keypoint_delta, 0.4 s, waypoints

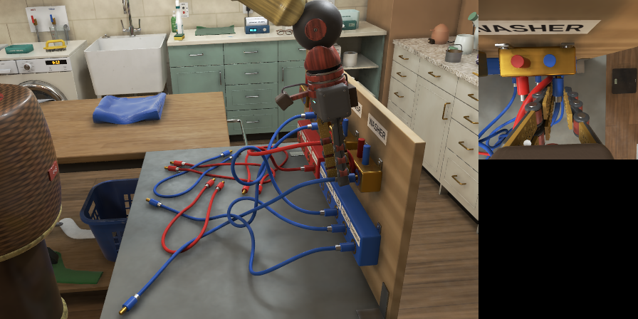R 179 398 747, 19 98 -5, 9 -7 -99, 16. Base. Camera 664, -2 44 90, 100 4 0

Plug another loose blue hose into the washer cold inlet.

R512497496508498494505502525 B500500499
